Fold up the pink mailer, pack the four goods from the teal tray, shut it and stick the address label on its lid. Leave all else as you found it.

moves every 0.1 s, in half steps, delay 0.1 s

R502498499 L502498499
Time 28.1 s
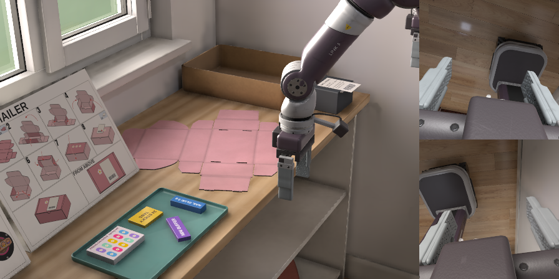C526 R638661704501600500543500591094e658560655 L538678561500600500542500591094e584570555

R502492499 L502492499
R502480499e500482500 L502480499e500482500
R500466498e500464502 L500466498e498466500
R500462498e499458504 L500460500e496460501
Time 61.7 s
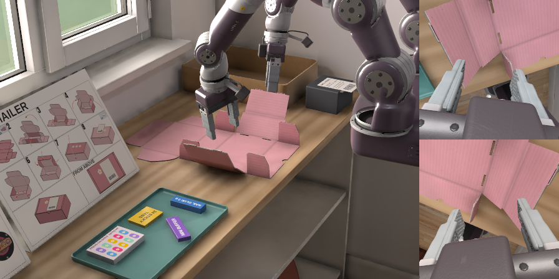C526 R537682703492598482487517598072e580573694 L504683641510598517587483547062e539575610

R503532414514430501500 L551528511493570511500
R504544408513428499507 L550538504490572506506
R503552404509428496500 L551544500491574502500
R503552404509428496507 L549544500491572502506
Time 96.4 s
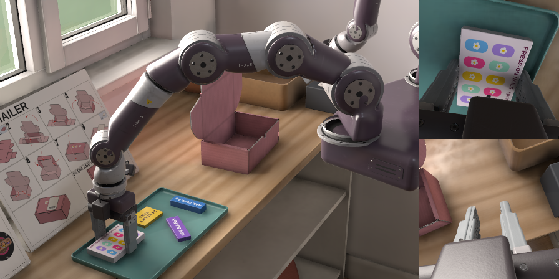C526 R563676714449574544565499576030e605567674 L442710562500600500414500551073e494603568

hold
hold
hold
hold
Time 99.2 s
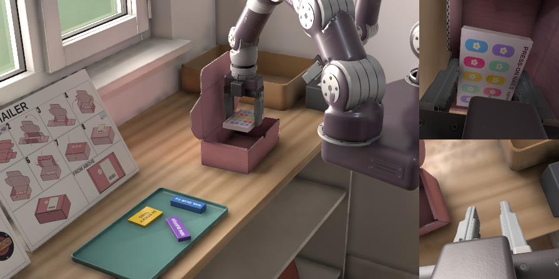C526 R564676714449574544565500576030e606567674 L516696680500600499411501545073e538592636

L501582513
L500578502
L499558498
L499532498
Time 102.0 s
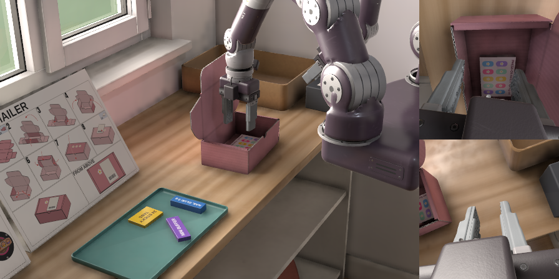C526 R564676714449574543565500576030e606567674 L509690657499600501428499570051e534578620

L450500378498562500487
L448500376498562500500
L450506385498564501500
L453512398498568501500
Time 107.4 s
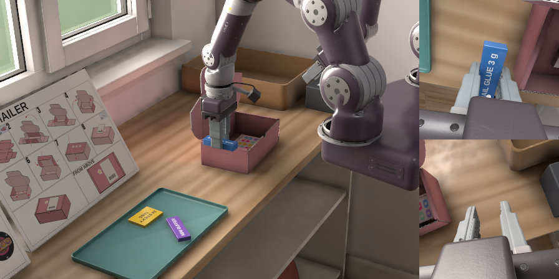C526 R564676714449574544565499576030e605567674 L501691644499600499545501589025e530578617

L529526600
L518548568
L509566537
L503580513
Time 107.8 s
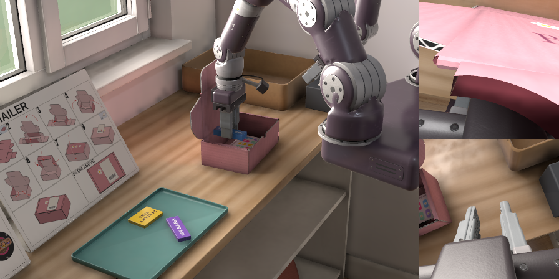C526 R564676714449574544565500576030e606567674 L506698662500600499545501589025e531589628

L500580502502498500500
L500566498
L500544500
L500522500
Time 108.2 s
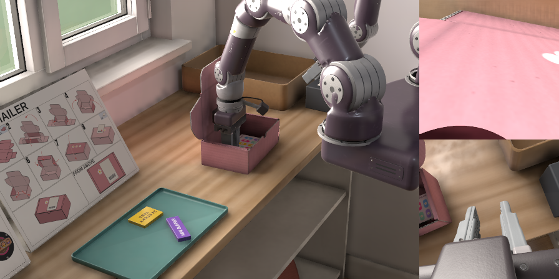C526 R564676714449574544565500576030e606567674 L506713663500600500544500590025e528599632

hold
hold
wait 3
L501498496
hold
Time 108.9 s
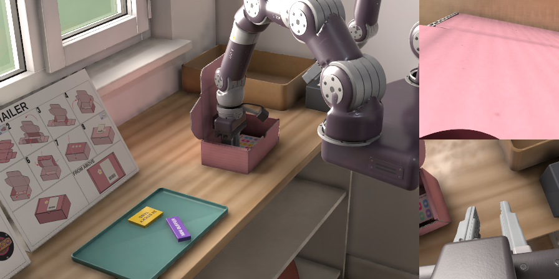C526 R564676714449574544565500576030e606567674 L505715663500600500544500590025e528600632

hold
hold
L500500498500500500510
hold
L500498498
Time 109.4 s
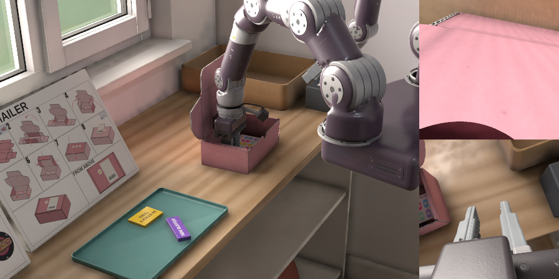C526 R564676714449574544565500576030e606567674 L505715663500600500544500590035e528600632

hold
L500468498
L502418499
L501384486
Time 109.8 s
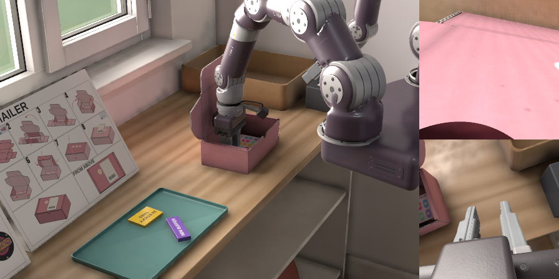C526 R564676714449574543565500576030e606567674 L505708663500600500544500590035e529594630

L501384461
L494416435500486500509
L483454411498458500500
L472484396499434498516
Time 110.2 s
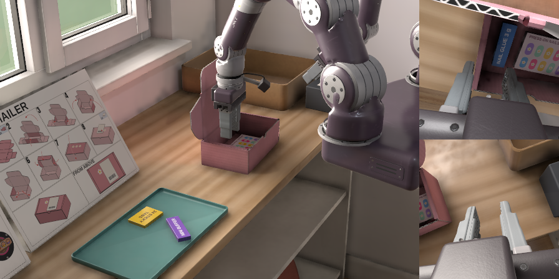C526 R564676714449574543565500576030e606567674 L504690651499600501533500594044e532578618

L467498393499422498500
L460502397498420500506
L446504400498424501500
L426508401498428501500
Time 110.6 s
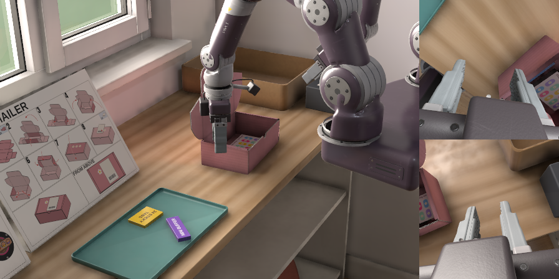C526 R564676714449574543565500576030e606567674 L495690630500600501478499598061e526575607

L406514405498434500500
L392518405498438500500
L387518406498442501500
L387516408498442501500
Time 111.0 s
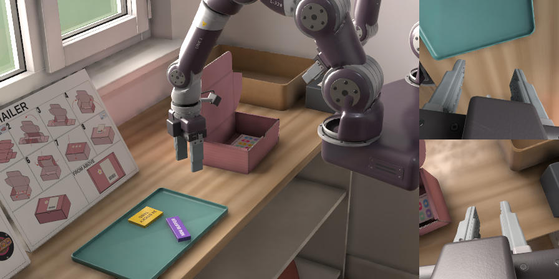C526 R564676714449574543565500576030e606567674 L475694611501600500438500579061e513581596

L389516409498442501500
L413514425499452504500
L456506460499476504500
L488498489
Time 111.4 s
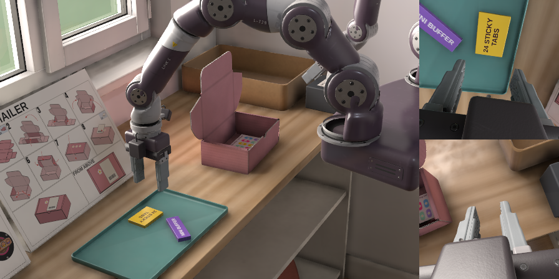C526 R563676714449574544565499576030e606567674 L457697597500600501417500556061e503588588

hold
hold
hold
hold
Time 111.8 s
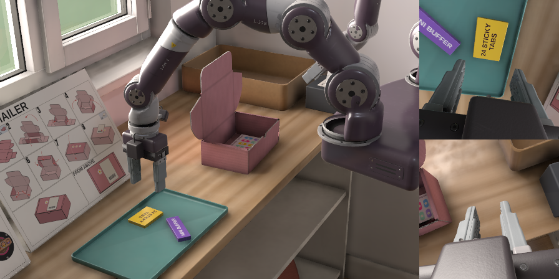C526 R564676714449574544565500576030e606567674 L457696596500600500417500556061e504588588

L502500500
hold
hold
hold
L495528486500498500500
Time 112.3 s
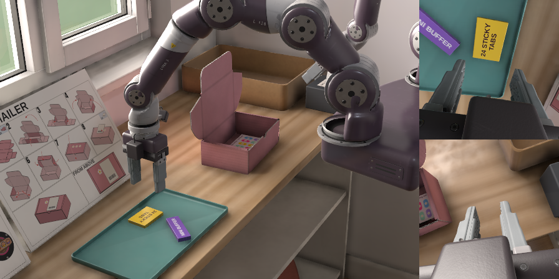C526 R564676714449574544565499576030e606567674 L457697597500600500417500556061e503588588

L490558475
L490568475
L494560482
L498550491
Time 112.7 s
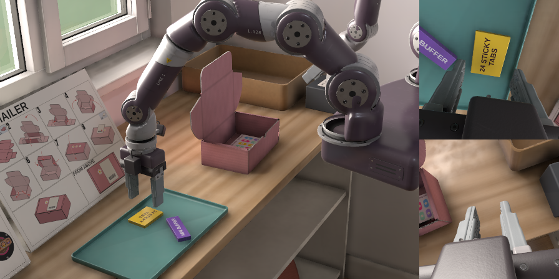C526 R564676714449574544565499576030e606567674 L455708593500600500417500555061e498598586

L501540496
L502522499
L502506499
hold
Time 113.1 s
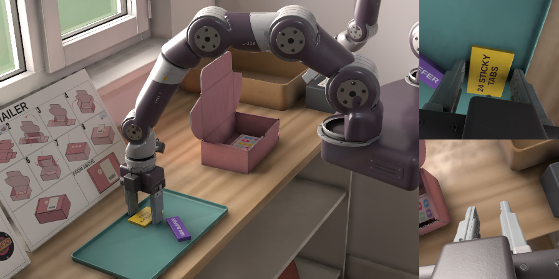C526 R564676714449574544565499576030e606567674 L455715592500600500417500555061e497603586

L502498500500500500484
hold
hold
hold
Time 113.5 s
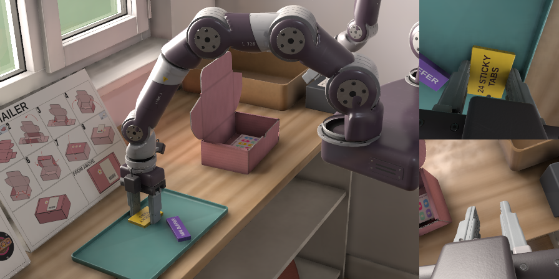C526 R564676714449574544565499576030e606567674 L455715592500600500417500555049e497603586

L500490500
L500454500
L502422499
L502436499
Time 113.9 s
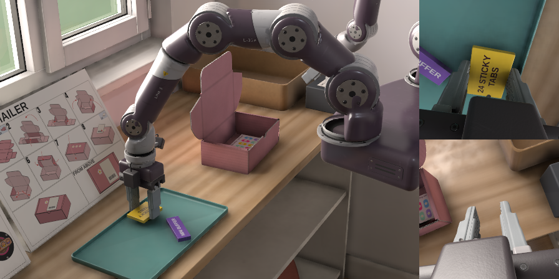C526 R563676714449574544565499576030e606567674 L455707592500600500417500555049e499596586

hold
L502496500
L502500500
L509496506
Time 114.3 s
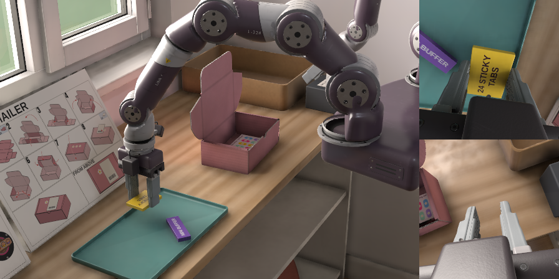C526 R563676714449574544565499576030e606567674 L455704592500600500417500555049e500594586

L541486533500498500500
L577472564500496500500
L597464582500496500500
L601464585500496500500
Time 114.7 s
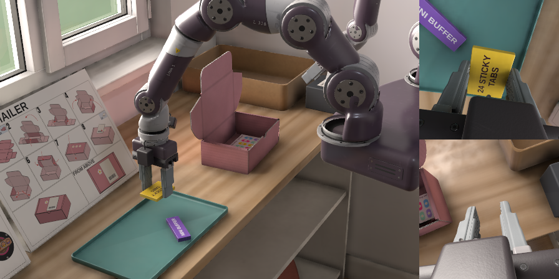C526 R564676714449574544565499576030e606567674 L468700603499600499415500553049e507586593

L599468582500496498500
L599468584500494498500
L599466584
L596470586502496499500
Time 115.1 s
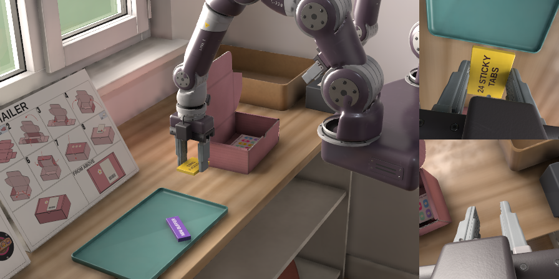C526 R564676714449574544565499576030e605567674 L488693621499600499414499550049e521577603

L582478594503496497500
L566488607501496496500
L556496617500496498500
L550500622502496499500
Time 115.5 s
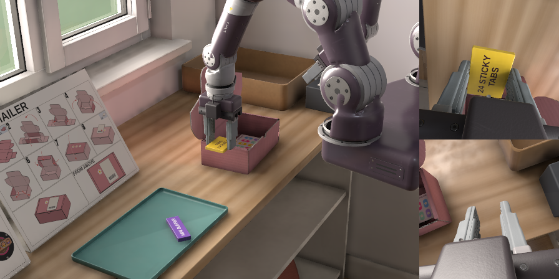C526 R564676714449574544565499576030e605567674 L502691642500600498412500548049e530577614

L549500626502496499500
L548502623502496499500
L546506621502496500500
L541514611
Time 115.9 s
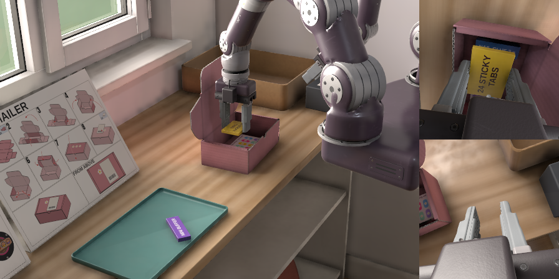C526 R564676714449574544565499576030e605567674 L511692668500600498411501545049e536584628

L530532588
L518552560
L507570531
L501576513
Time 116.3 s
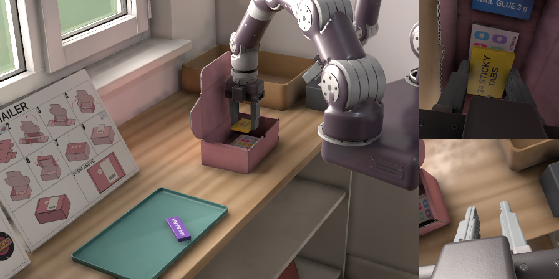C526 R564676714449574544565500576030e606567674 L516702682500600498411501545049e538596638

L500564502
L498542500
L499520498
L500506498
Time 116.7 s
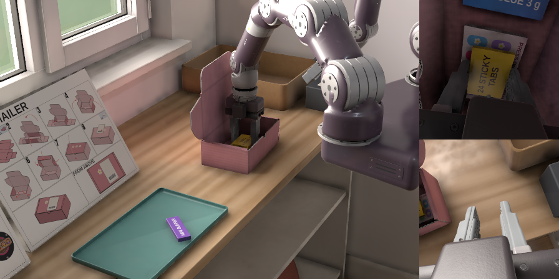C526 R564676714449574544565500576030e606567674 L515712682500600499411500545049e536603640

hold
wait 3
L499498498
L499498496
hold
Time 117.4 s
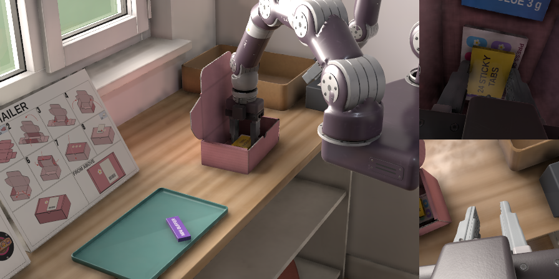C526 R564676714449574544565500576030e606567674 L515712682500600499411500545049e536603640

hold
hold
L500498498502498500510
hold
L500498498500500500500
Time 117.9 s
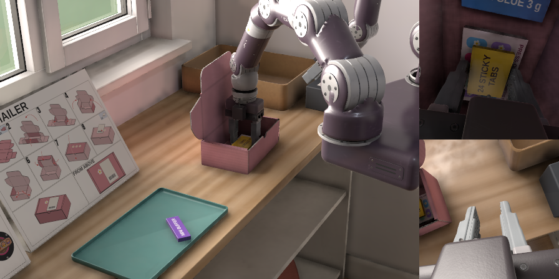C526 R564676714449574544565500576030e606567674 L515712682500600500410500544059e536603640

hold
L500470498
L502420499
L503392480
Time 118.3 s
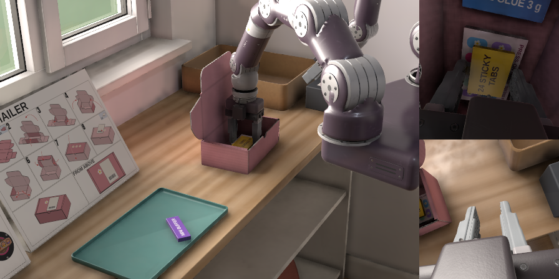C526 R564676714449574543565500576030e606567674 L515708682500600500410500544059e537598638

L500396449
L490428417500518500497
L471466400499550498500
L459492393496572499500
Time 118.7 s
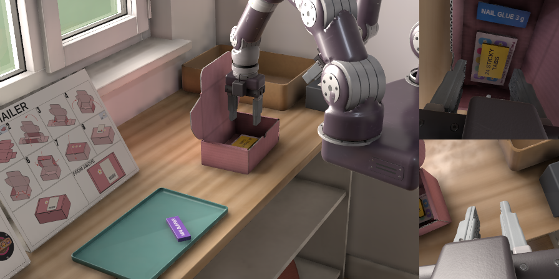C526 R564676714449574543565500576030e606567674 L514690670499600501415499552056e537582627

L455500390498580500500
L456500388498580500500
L457500390498578500500
L455500390498580500496
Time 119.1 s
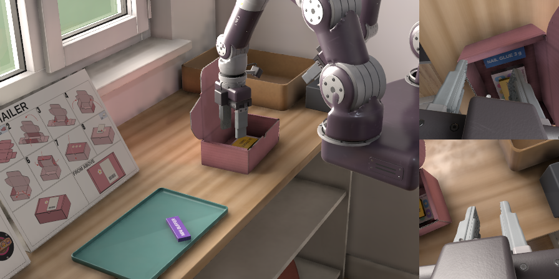C526 R564676714449574543565500576030e606567674 L505690648500600501456499590056e531576615

L455500392498580501500
L454504386500582502500
L454510379500580502500
L450512370498580501500
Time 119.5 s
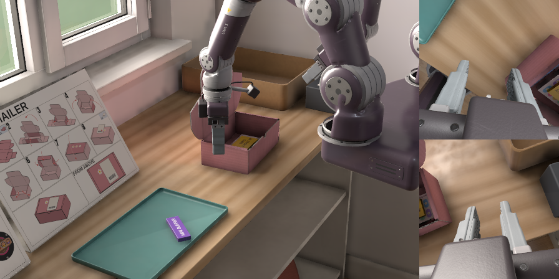C526 R564676714449574543565500576030e606567674 L496691625500600501512499599052e525574602

L450514368498580501500
L450514370498580501500
L450514370498580501500
L450514370498580501500
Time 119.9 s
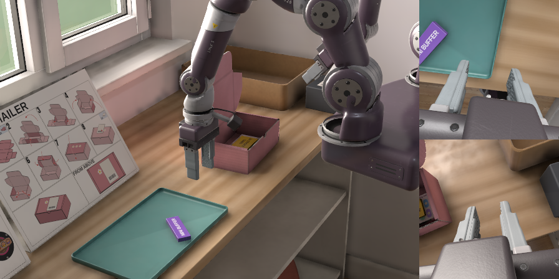C526 R564676714449574543565500576030e606567674 L485694599500600502564499577052e516576587

L450514370498580501500
L461510398498562501500
L482504446498532501500
hold
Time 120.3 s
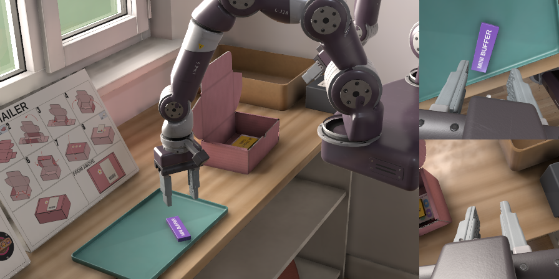C526 R564676714449574544565499576030e605567674 L476697576501600502593498538052e511580575

L502498499
L502498499498500501500
hold
hold
